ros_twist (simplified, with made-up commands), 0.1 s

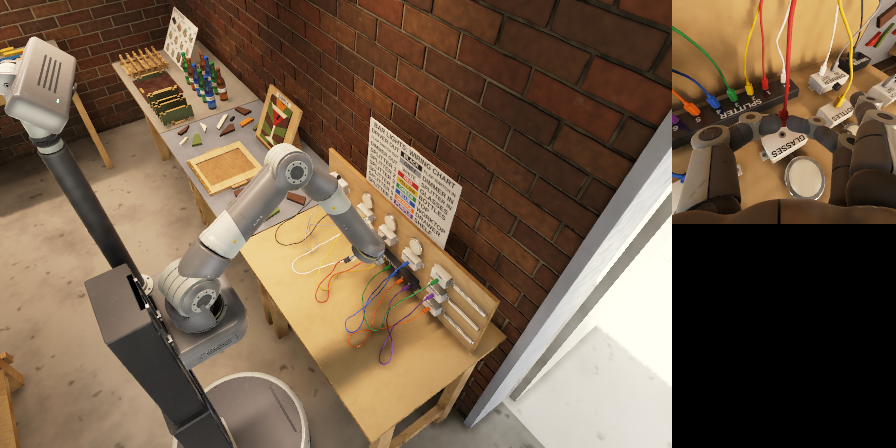R 703 62 1032, 45 47 -76, 0 85 53, 5, tips 0 -15 158, 30 95 177, 0 13 161, -30 95 177. Base. Camera 19 -713 2280, 38 56 -74, 83 -56 0

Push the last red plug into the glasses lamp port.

twist: {linear: {x: 0.011, y: 0.000, z: -0.005}, angular: {x: 0.00, y: 0.00, z: 0.00}}
gripper: {position: 0.000}
thumb: {thumb_x: 0.000, thumb_y: -0.010, thumb_z: 0.010}
index: {index_x: 0.000, index_y: 0.000, index_z: 0.000}
middle: {middle_x: 0.000, middle_y: 0.020, middle_z: 0.019}
ring: {ring_x: 0.000, ring_y: 0.000, ring_z: 0.000}
cmd_vel: {linear: {x: 0.000, y: 0.000}, angular: {z: 0.00}}
